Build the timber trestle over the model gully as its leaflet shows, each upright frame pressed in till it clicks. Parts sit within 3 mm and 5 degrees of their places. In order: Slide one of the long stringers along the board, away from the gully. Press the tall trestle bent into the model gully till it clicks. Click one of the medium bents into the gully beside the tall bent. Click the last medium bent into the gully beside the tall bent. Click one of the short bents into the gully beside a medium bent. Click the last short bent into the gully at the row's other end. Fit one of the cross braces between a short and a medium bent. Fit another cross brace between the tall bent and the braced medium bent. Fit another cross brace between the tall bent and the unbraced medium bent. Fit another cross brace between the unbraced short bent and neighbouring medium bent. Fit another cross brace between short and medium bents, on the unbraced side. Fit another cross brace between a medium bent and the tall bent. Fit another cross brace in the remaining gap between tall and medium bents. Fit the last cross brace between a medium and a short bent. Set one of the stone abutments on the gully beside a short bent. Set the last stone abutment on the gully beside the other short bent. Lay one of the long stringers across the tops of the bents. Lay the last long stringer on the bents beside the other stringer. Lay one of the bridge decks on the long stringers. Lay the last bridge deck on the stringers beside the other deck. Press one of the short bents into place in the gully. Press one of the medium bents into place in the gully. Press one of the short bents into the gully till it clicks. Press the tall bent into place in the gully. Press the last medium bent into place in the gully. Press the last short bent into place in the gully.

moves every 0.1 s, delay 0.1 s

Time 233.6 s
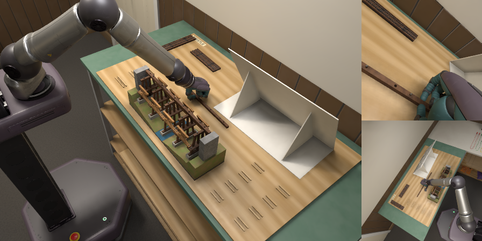C548 R517713478500600500585500553000t517535606i519556608m506544568r490540560l479540555e448592432

R499498500
R499493500m500500497l500501498
R499488500m500501498r499501498
R499483500
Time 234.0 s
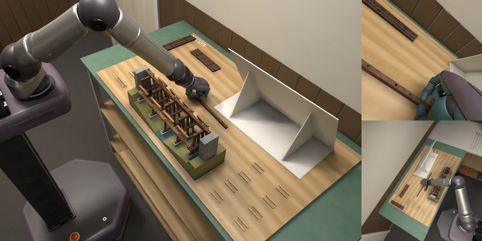C548 R517712478500600500585500553000t518535606i519556608m507544565r491541558l479540552e447592433

R499482500
R499481500i502493496m500500499r500502499l500501499
R499483500
R499487500
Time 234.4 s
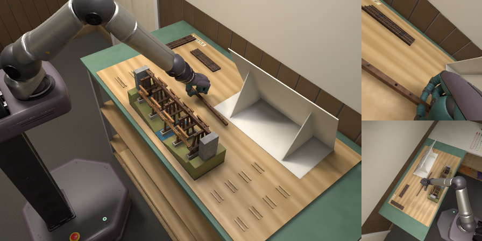C548 R517707478500600500585500553001t518535606i519556608m507545563r490542556l478541551e445588434

hold
hold
hold
hold
